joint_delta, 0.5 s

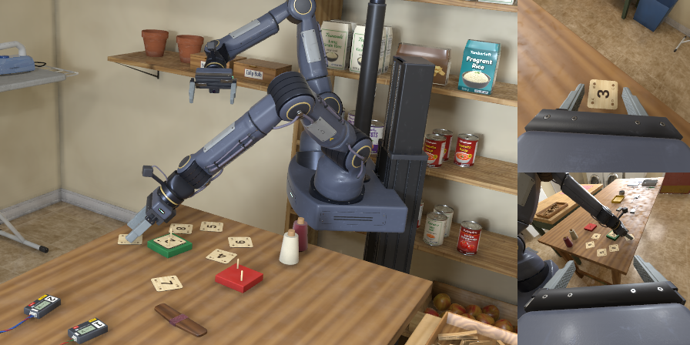R joints -17 16 -13 106 54 62 72, 431 -24 287, 6 89 -46, 99 -9 -5, 110. L joints 35 45 22 96 57 -14 87, 625 356 27, 69 3 -73, 5 -100 0, 71. Torso joints 478. Camera 469 1885 738, -10 -94 -33, -99 8 7

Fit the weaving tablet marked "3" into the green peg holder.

R500500500500500500500500 L519523520496466486515497
